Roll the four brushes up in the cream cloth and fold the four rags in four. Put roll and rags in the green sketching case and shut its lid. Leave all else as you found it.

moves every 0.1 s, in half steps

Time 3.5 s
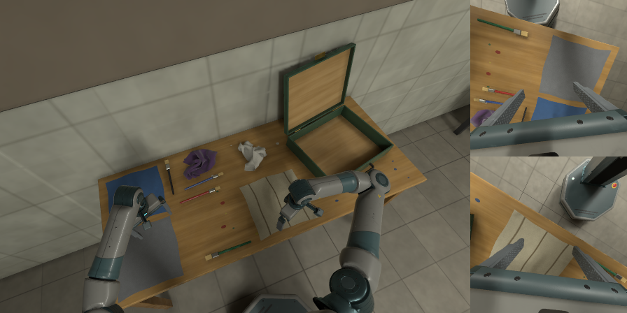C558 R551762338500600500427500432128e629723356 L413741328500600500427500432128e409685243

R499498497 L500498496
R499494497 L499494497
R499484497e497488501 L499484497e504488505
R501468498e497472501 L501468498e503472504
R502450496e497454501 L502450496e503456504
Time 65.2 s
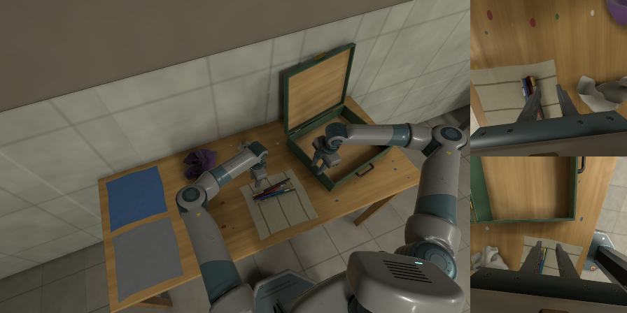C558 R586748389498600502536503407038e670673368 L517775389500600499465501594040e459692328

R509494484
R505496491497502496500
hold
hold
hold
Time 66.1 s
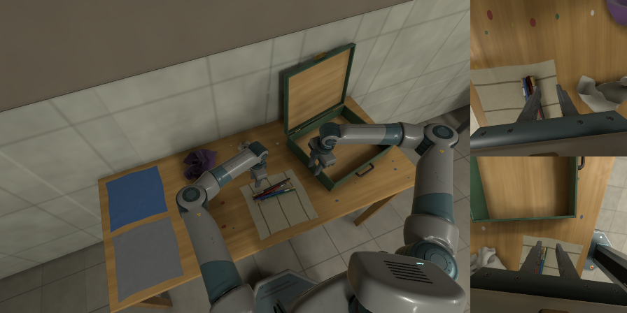C558 R582751390500600500535500406038e665673371 L517775389500600500465500594040e459692328

R407558540
R401562544 L499502497
R398562544e388532537 L499502497
R399564543 L500502496
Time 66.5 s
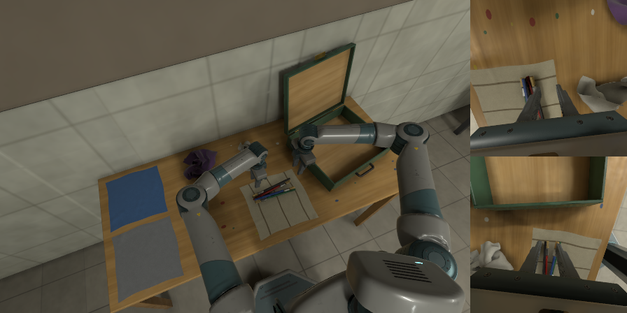C558 R566762398501600499535499406038e649679377 L517775389500600499465501594040e459692328

R409564537 L499504497
R425564529 L499508497
R447564521 L499512497
R465562513 L499514497
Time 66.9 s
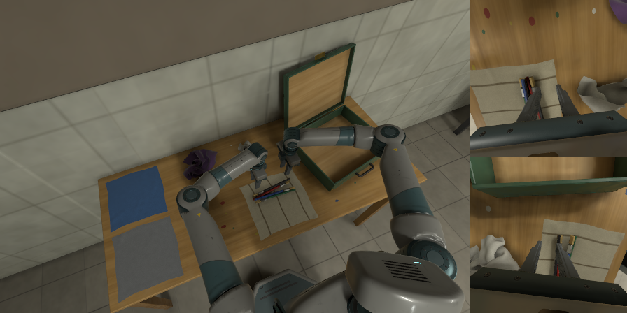C558 R554773403500600499535499406038e634685380 L517777389500600499465501594040e459693328

R480552507 L499514497
R486540504 L499510497
R492522502
hold
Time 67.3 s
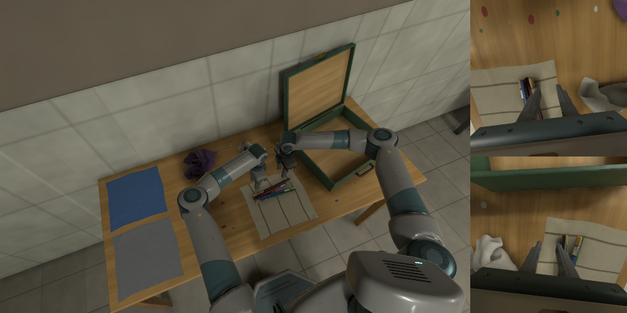C558 R551779404500600500535500406038e631690380 L517779389500600499465501594040e460694328

hold
R499498497
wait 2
R499508497 L499510497
R500520496 L499522497
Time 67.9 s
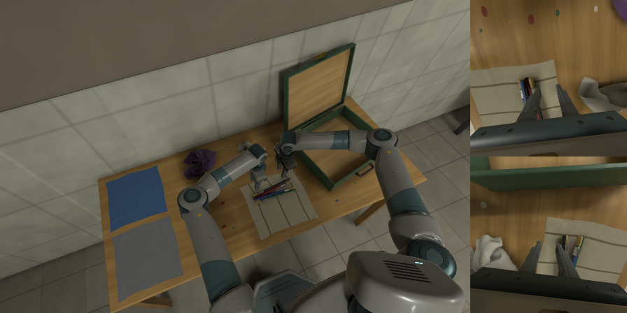C558 R551780404500600500535500406038e631690380 L517779389500600499465501594040e460695328

R500534496 L500536496
R500540496 L500540496
R503534490e492518498 L501534494
R503522486 L503524490
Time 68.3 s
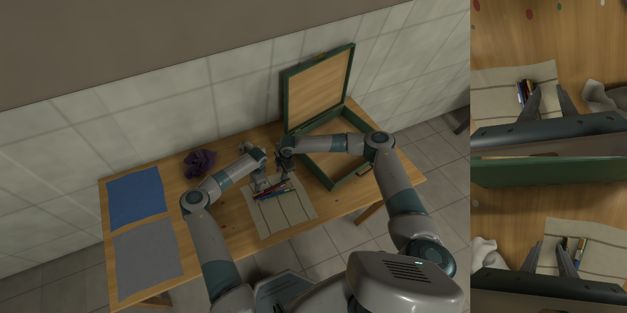C558 R552786403500600500535500406038e630694380 L517786389500600499465501594040e461699328

R503510481 L505510487
R507504479 L504504484
R507500479 L504500484
R507498479 L504500484
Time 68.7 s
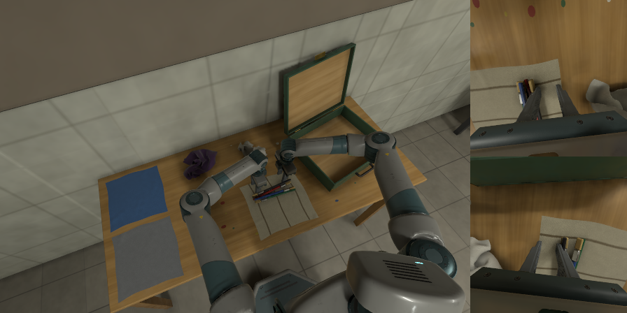C558 R553787401500600500535500406038e631694380 L518787387500600500465500594040e460700327

R505498478 L504498484
R507498479 L504498484
R507498479 L503498486
R505498482 L503498486
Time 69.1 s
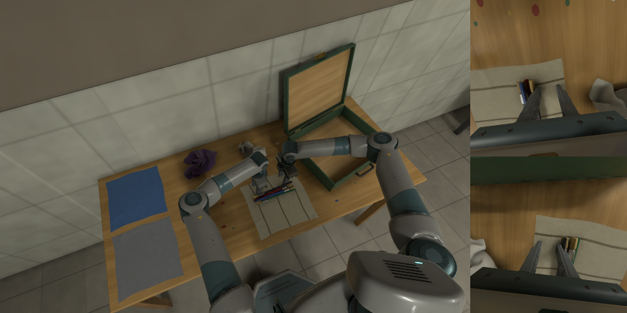C558 R554787398500600500535500406038e633694379 L519787385500600500465500594040e459700327

hold
hold
R500498496
hold
hold
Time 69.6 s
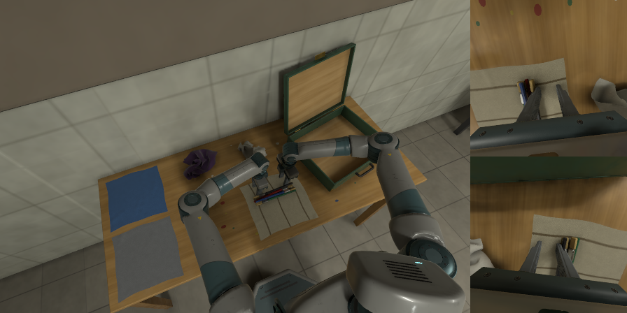C558 R554788396500600500535500406038e634694379 L519787384500600499465500594040e459700327

R497498505 L497498505
R493496512 L493496512
R491496520 L491496520
R490498522 L490498522
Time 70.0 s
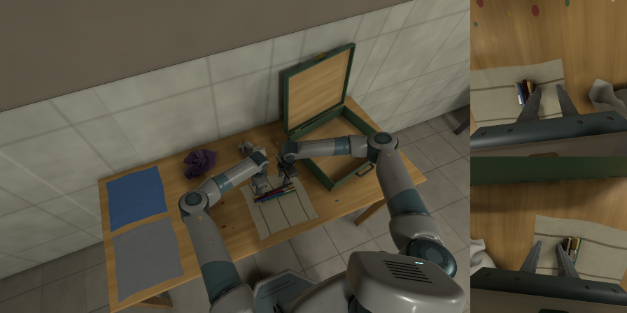C558 R554787398500600500535500406038e633694379 L518787385500600499465501594040e460700327

R493500517 L493500517
R495504509 L497504510
R497506501 L498506504
R498506499 L498506499
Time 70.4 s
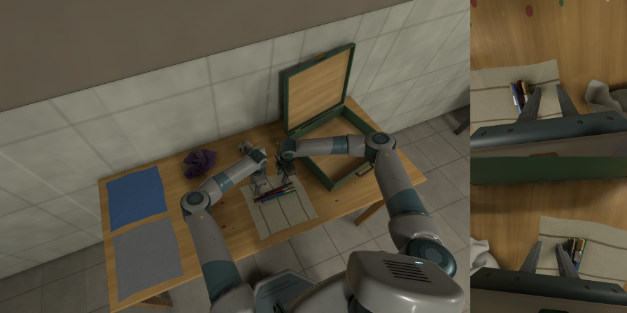C558 R553788400500600500535500406038e631695379 L517788388500600499465501594040e461700327

L499504497
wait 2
R501500498
hold
R503502499
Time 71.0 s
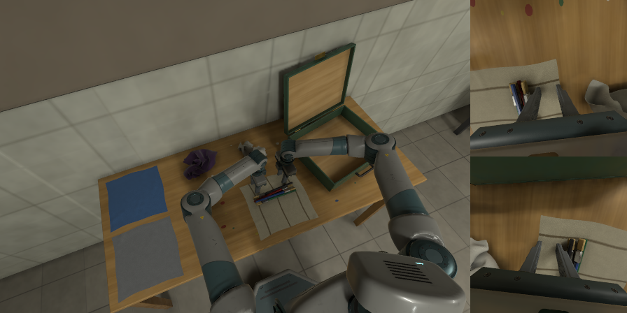C558 R553789400500600500535500406038e631695379 L517788388500600500465500594040e461701327

hold
hold
R501502498500500500494 L499502497500500500494
R501504498
hold
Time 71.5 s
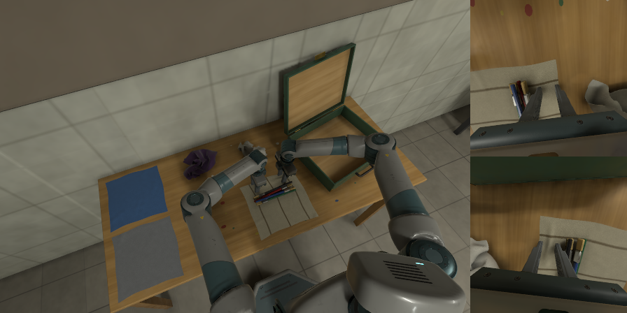C558 R553789401500600500535500406032e631695379 L517788388500600500465500594034e461701327

hold
R501504498500500500495 L499502497498500499493
hold
hold
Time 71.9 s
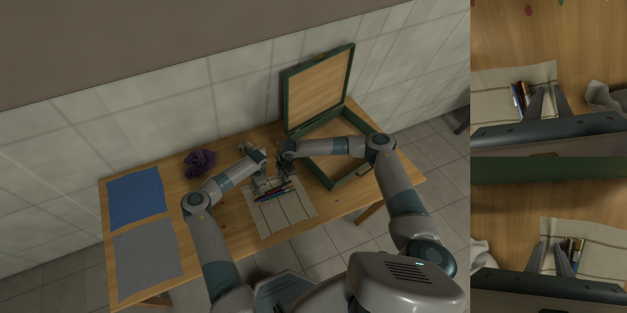C558 R553789401499600500535500406027e631695379 L517788388500600500465500594027e461701327

hold
R501504498499500497495 L499502497500500500495
hold
hold
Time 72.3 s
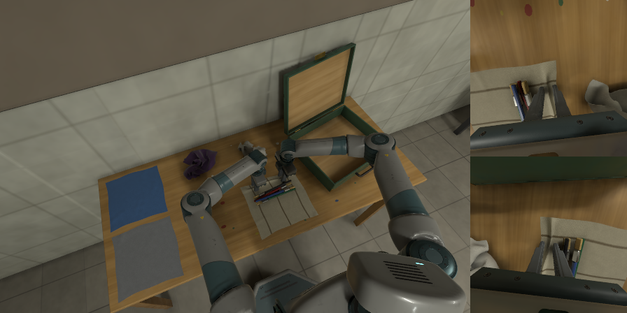C558 R553789401500600500535500406022e631695379 L517788388500600500465500594022e461701327

R502504496500502500500
R502504496500502500495 L500502496498500499495
hold
hold
hold
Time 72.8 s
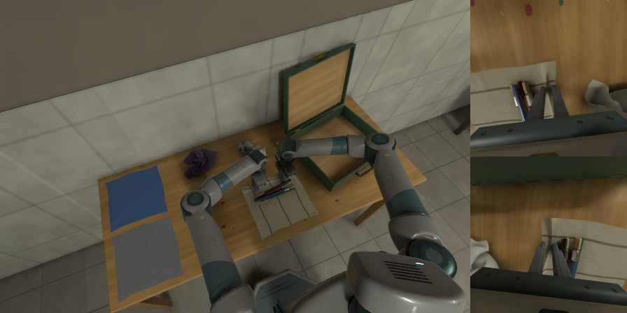C558 R553789401500600500535500406018e631695379 L517788388500600500465500594018e461701327

R502504496500500500494 L499502497500500500494
hold
hold
hold
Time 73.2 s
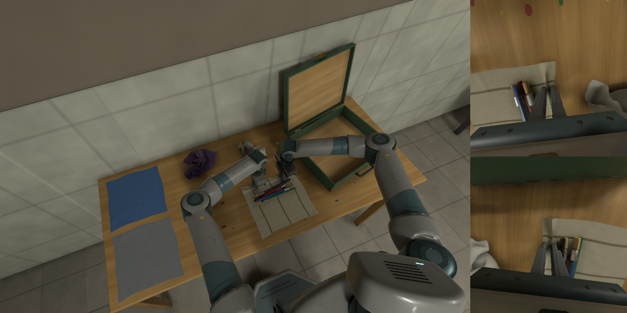C558 R553789401500600500535501406012e631695379 L517788388500600500465500594012e461701327

R501504498498500499496 L499502497500500500496
hold
hold
hold
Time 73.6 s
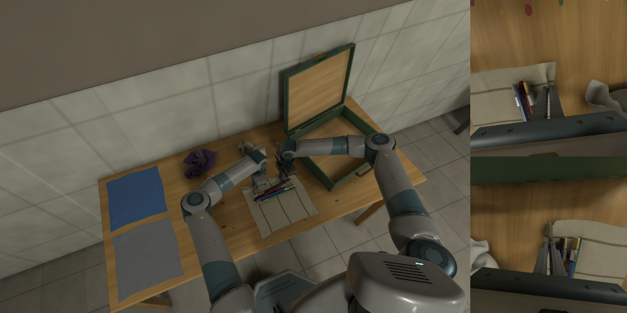C558 R553789401500600500535500406006e631695379 L517788388500600500465500594006e461701327

R502504496500500500497 L499502497500500500497
hold
hold
hold
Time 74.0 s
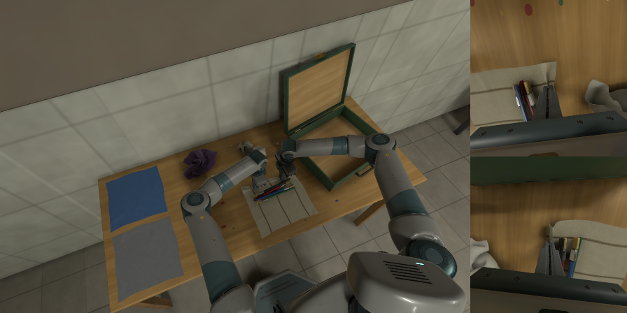C558 R553789401499600500535500406002e631695379 L517788388500600500465500594002e461701327

R502498496503500499497 L498496495502500501497
R503492495504500500500 L499490493504500502504
R504484493506500501500 L500482491506500501500
R503476490510500503504e512482502 L504474489508500502500e488480498
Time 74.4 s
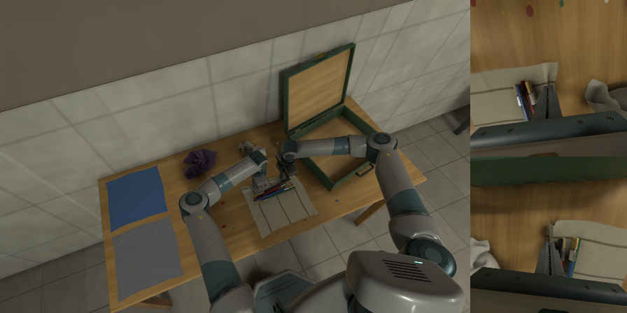C558 R553788400499600502535503406002e633695379 L518787388500600502465498594002e460700327

R501470489511500504500 L503470486511500504500
R502470488513500505500 L503470486513500505500
R503472486515500506500 L502474483515500506500
R505478482518500505500 L503478481517500507500
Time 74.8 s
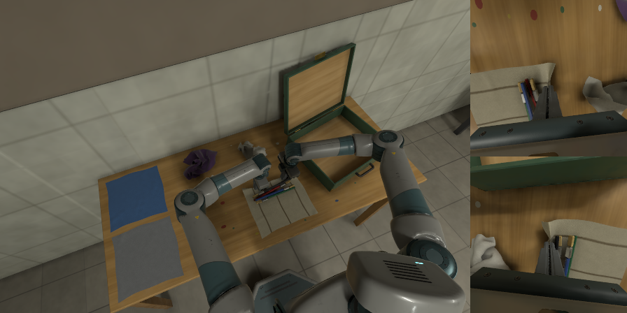C558 R554783398496599510535511407002e636691379 L518783386497599510465489593002e457696326

R506482481519500506500 L507482479518500508500
R507482479521500507500 L507482479520500509500
R508484477523500508500 L506484476521500507500
R508486477525500509500 L506486476523500508500
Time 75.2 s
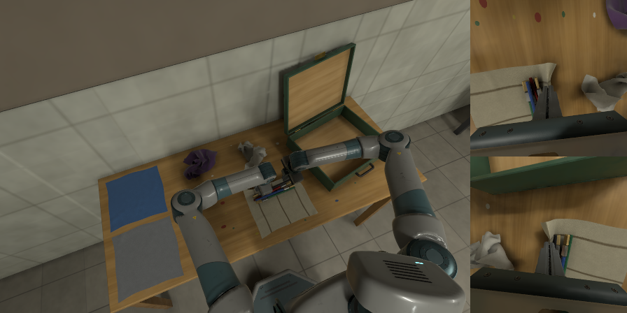C558 R555781395492597523534524409002e641691378 L520780382492597522466477591002e454694325

R507492474525500509500 L507490474525500509500
R507494474526500510500 L507494474526500510500
R507496474526500510500 L507496474528500511500
R506494476528500511500 L506496476528500511500
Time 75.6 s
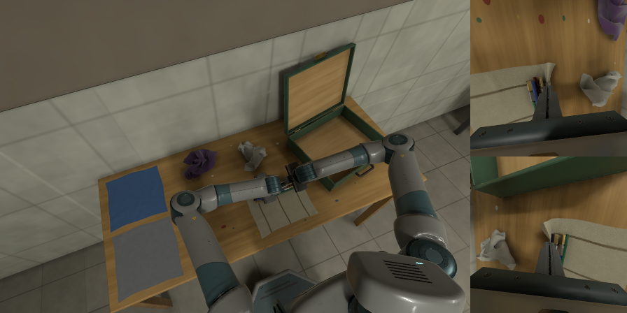C558 R556780392486592537532539414002e646693377 L521779378486592536468461586002e453695325

R505496478525500509500 L507496479525500509500e508510502
R505496482521500507500 L505496482519500506500e510508503
L504498489513500505500e507502504
R501498494
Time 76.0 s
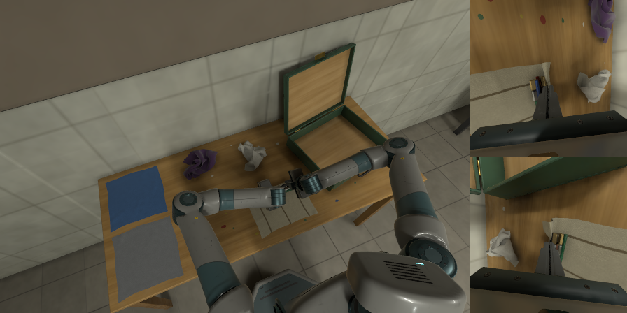C558 R557779389483587546530549418002e648697375 L522779376483587546470451582002e454696325

hold
L499498497
hold
hold
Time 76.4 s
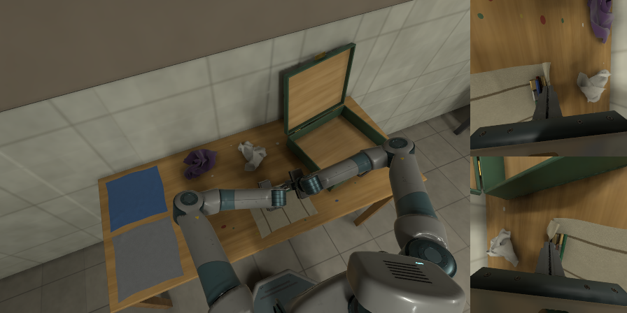C558 R557779389483587547530550419002e649697375 L522779376483587546470450581002e455696325

hold
hold
R497496496
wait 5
R500498496508500502500 L500498496508500502500
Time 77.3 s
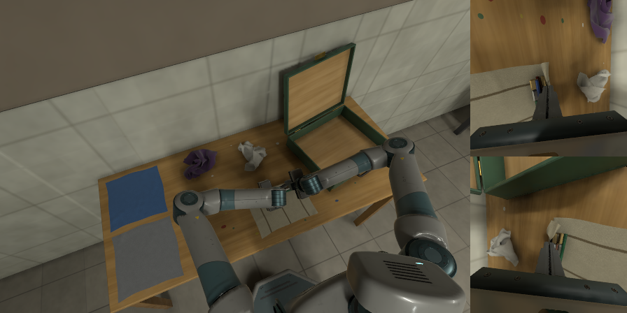C558 R557779389483587547530550419002e648697375 L522779376482587546470450581002e455696325

R501498494516500504500e499514497 L499500493515500506500
R501500489525500509500 L501502489525500509500
R503500486533500511500 L503502486533500511500
R504502484536500513500 L504502484536500513500
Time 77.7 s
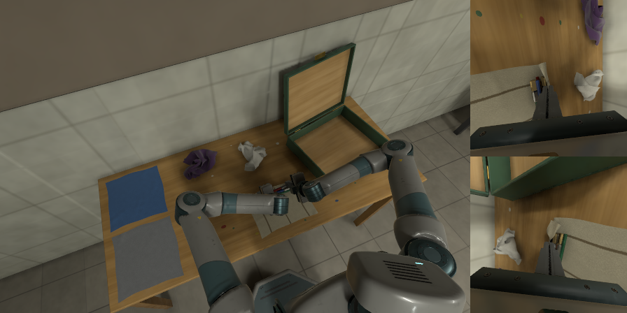C558 R557780388479580556528560425002e649701374 L522779375479580556472440575002e457699326

R504502484538500514500 L506502485538500514500
R504502484538500514500 L506502485538500514500
R504502484538500514500 L504502484536500513500
R504500484533500511500e496550482 L504500484533500511500
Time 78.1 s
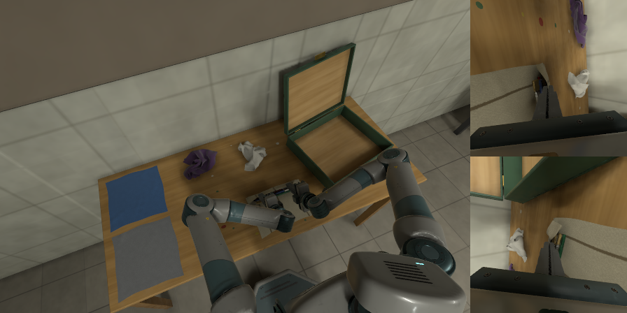C558 R558780386473565571523576439002e650711371 L523780373473565571478424561002e462706326

R503500486526500510500e493536487 L503500486525500509500
R501498489e495522493 L503500490518500505500
hold
hold
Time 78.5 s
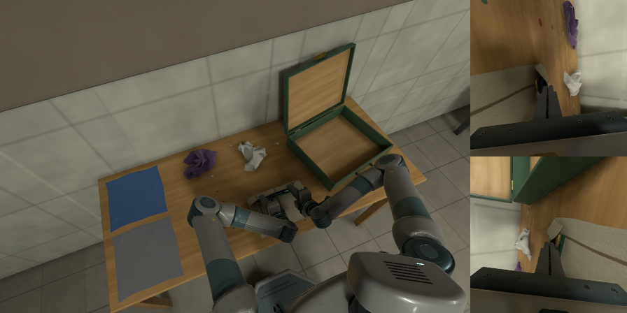C558 R559780384471555578519583448002e649716369 L524780371471555578481416551002e466711326

R497498496502500501500
hold
hold
hold
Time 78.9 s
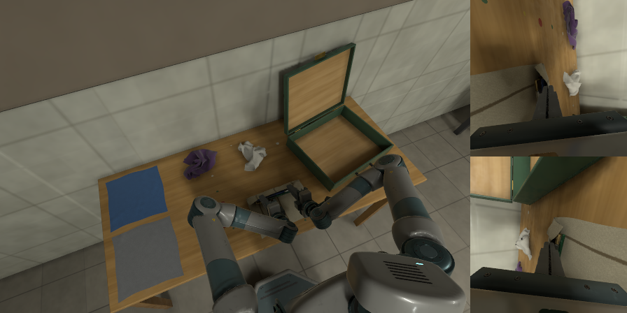C558 R559780384471554579519584449002e649717369 L524780371471555579481416551002e466711326

R500498496 L500498496
R502498492502500501500 L500498491502500501500
R502498488504500500500 L502498488
R504500484 L504500484504500502500
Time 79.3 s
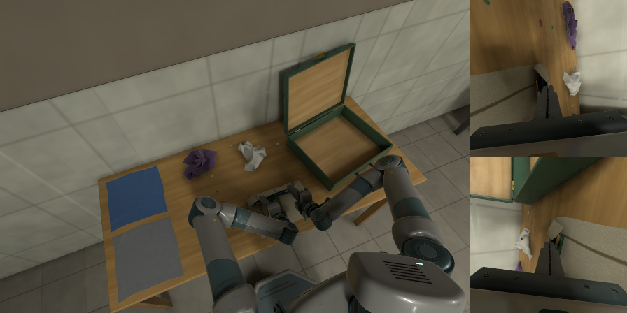C558 R559780383470554579519584450002e649717369 L524780370471554579481416551002e466711326

R505500482506500501500 L505500482505500503500
R506502481 L506502481
R506504481504500502500 L506504481506500501500e513510501
R505504482504500502500 L506504481
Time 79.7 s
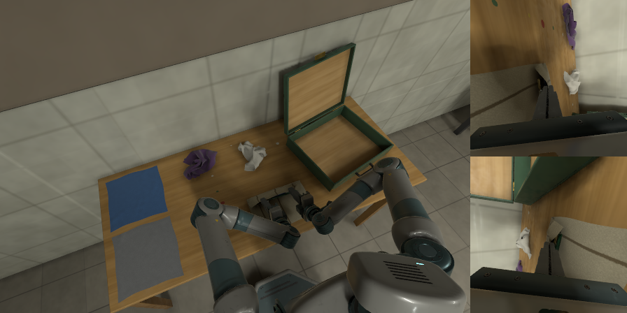C558 R560781380470552580518586452002e649720367 L525781367470552580482414548002e468713326

R504502484 L502504483
R502502488 L502502488502500501500
R500502491503500499500 L500502491
hold
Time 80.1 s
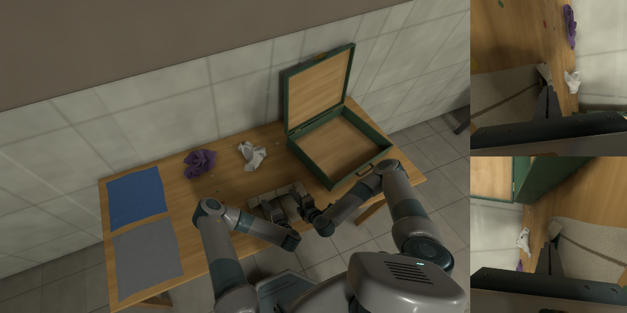C558 R561782379470550581518586453002e649721366 L526782366470551581482414547002e470715326

hold
hold
R499498497500500500510 L499498497500500500510
R499496497500500500505 L499498497500500500505
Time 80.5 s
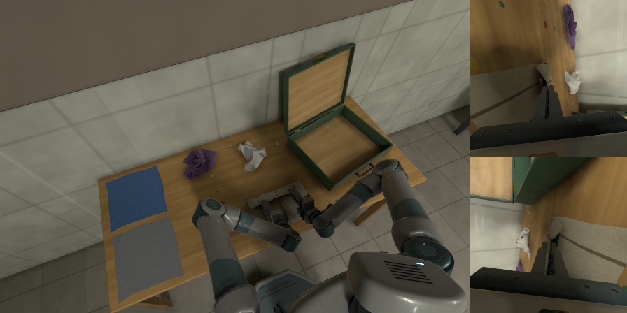C558 R561782379470550581518586453010e649722366 L526782366470551581482414547012e470715326

R500496496 L499496497500500500507
R500496496500500500507 L500496496
R500496496500500500511 L500496496500500500507
R502496492 L503496490
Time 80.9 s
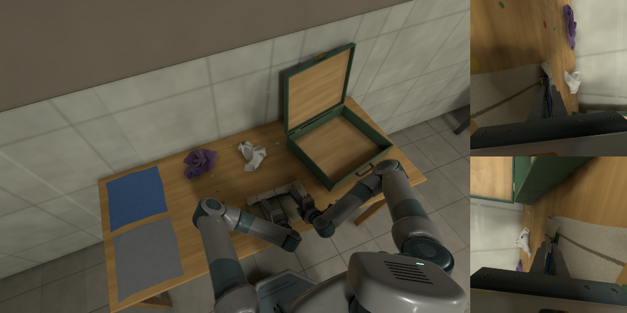C558 R561782378470550581518586453015e649722366 L526782365470551581483414548015e470715326

R503494486498500499503 L503496486498500499503
R506494476495500497500 L506494476495500497500
R508494468492500498500e499498502 L510494469493500496500
R510496465492500498500e499498502 L510496465492500498500
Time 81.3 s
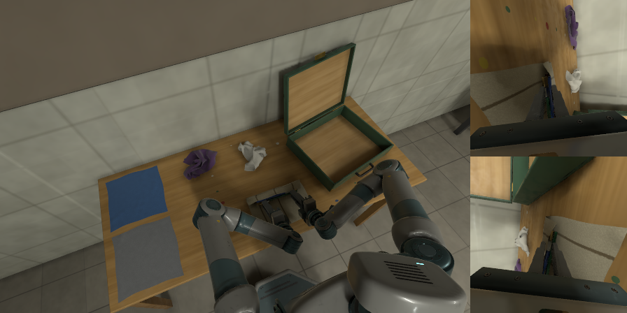C558 R562781375470553579519585450018e650722366 L527781362471553579481415550018e470715326

R511496467492500498500 L512496466492500498500
R509496475 L507496474
R504498484496500498503 L503498486496500498500
hold
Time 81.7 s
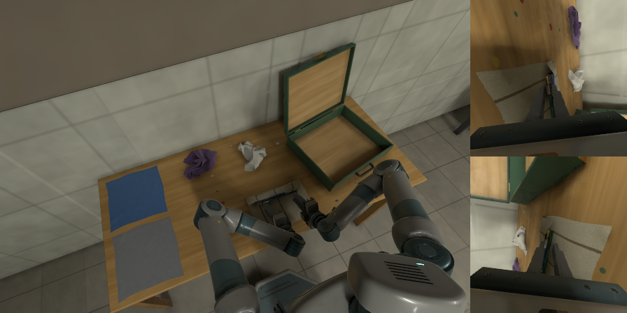C558 R564781371471556578519583448021e650722366 L529781358471556578481417553018e470716326

hold
L499498497
hold
hold
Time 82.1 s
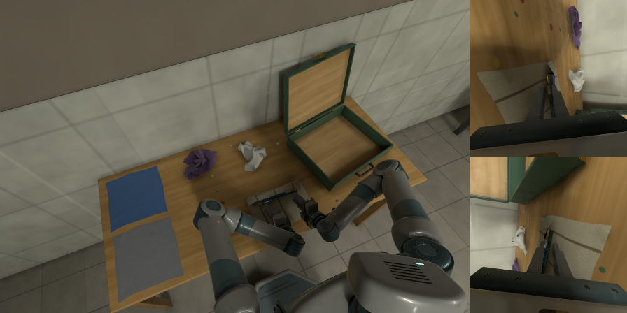C558 R564781371471556578520583448021e650722366 L528781358472556578480417553018e470716326

hold
R498492499493500496505 L498494499493500496507
R497488501483500493514 L497488501483500493517
R498480504472500489500 L496482503472500489500e462456502
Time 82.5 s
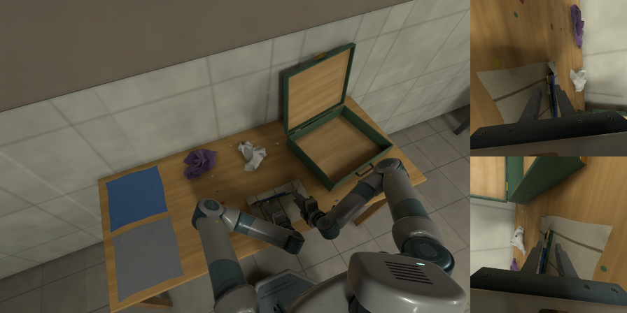C558 R564780371472561574521579443035e650720367 L528780358473561574479421557035e469715326

R496476503462500486509 L495476504462500486509e454446500
R498472504458500486500 L498472504458500486500
R498474504456500485507 L498474504456500485506
R496480507454500484500 L496480507457500483500
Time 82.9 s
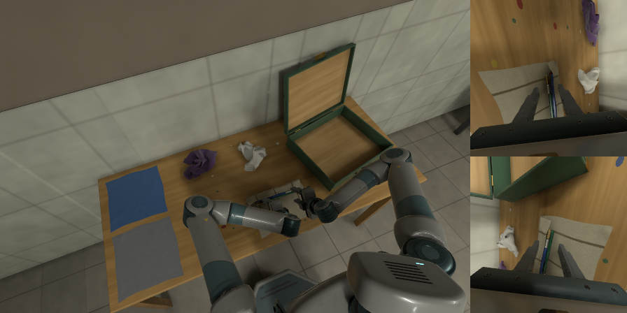C558 R563776372478578558528562427051e651709371 L528776359478579557473438574050e461707326

R493488512454500484506 L493490512455500482506
R491496516454500484500 L492496518455500482500
R490500518454500484506 L491500520455500482506
R489500519456500485500 L491500520457500483500
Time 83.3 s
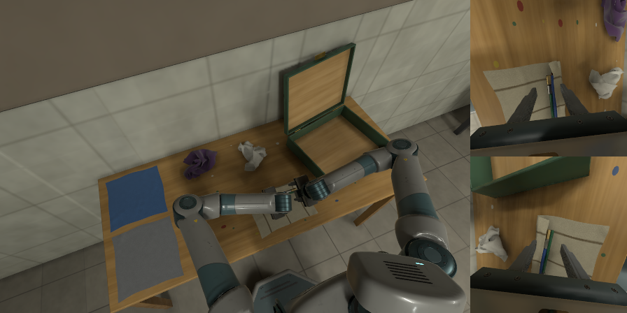C558 R562776376487592536533538414063e651698374 L527776363486593535468462587062e454701324

R489500519456502485506e477454517 L491500520457500483506
R489498519456502485500 L491500520457500483500
R491498520456500485503 L491500520458500481504
R491498516462500486500 L495498518463500484500
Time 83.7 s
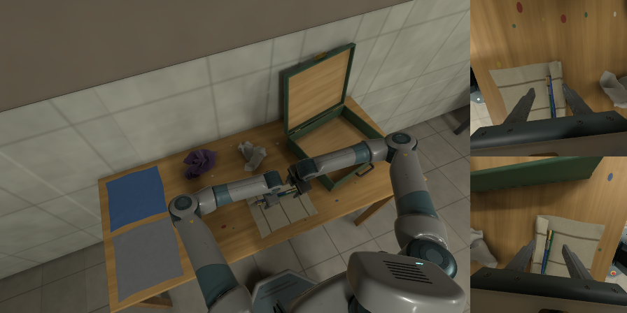C558 R561777379496599512535512407072e647692377 L525776366495599511466488593072e452698323

R492496514467500489500 L495498513469500485500
hold
R497496501 L499498502491500495500
hold
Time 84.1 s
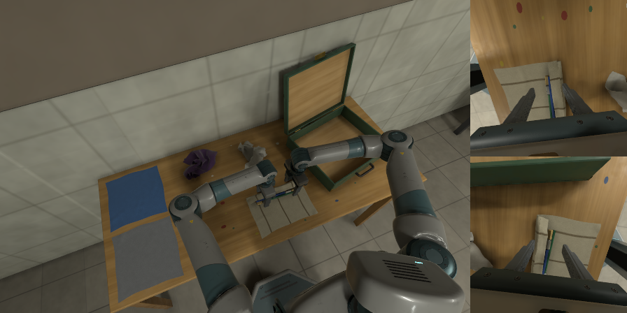C558 R560776381500600500535500406072e643690378 L525776368501600500466500594072e453699323

hold
R499498497500500500500
hold
hold
R497506505 L495504504
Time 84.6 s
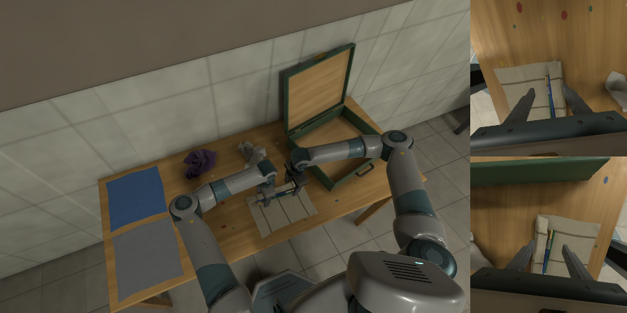C558 R560776381500600500535500406072e643690378 L525776368501600500466500594072e453699323

R496514511 L493512512e507500504
R492522518 L490522518
R492528518 L491528520
R492530514 L493530512
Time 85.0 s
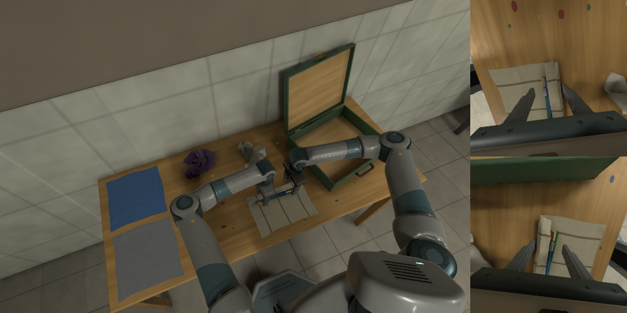C558 R559780384500600500535500406072e642692378 L524779371501600500466501594072e454699324

R496532507 L496532507500500500497
R497530501 L497530501500500500497
R501530498 L498530499
R501526498 L499526497
